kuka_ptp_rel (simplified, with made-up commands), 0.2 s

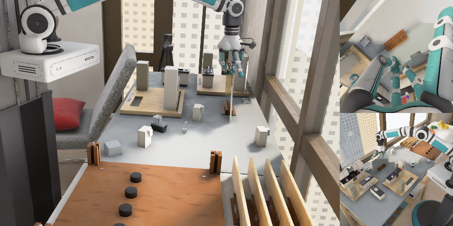R joints -34 58 51 -1 68 -163, 666 402 164, 4 1 -100, -96 -28 -4, 4, tips 0 -10 147, 110 -36 132, 6 8 148, -7 8 147, -108 -35 134. Torso joints 762. Base. Camera 927 -974 518, -33 87 -37, 93 36 4

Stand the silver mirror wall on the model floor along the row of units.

PTP_REL {A1 -0.02, A2 -0.29, A3 0.17, A4 0.00, A5 0.10, A6 0.02}
GRIP(0.0)
SET_thumb({thumb_x 0.0, thumb_y 1.6, thumb_z -1.5})
SET_index({index_x -5.3, index_y 1.7, index_z 4.8})
SET_middle({middle_x -1.1, middle_y -1.5, middle_z -1.3})
SET_ring({ring_x 1.1, ring_y -1.4, ring_z -1.4})
SET_little({little_x 5.4, little_y 2.1, little_z 4.4})
